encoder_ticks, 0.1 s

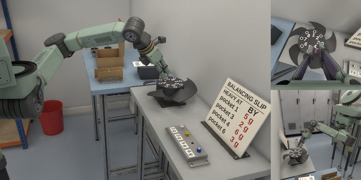R joints -61 98 68 116 104 84 -56, 783 14 162, 61 -1 -79, -1 -100 0, 12. Torso joints 618. Camera 212 -692 535, 46 76 -45, 86 -52 1
1356,3169,2827,3367,3229,3007,1414,12,618

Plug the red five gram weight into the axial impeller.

1344,3165,2827,3359,3230,3002,1432,0,618
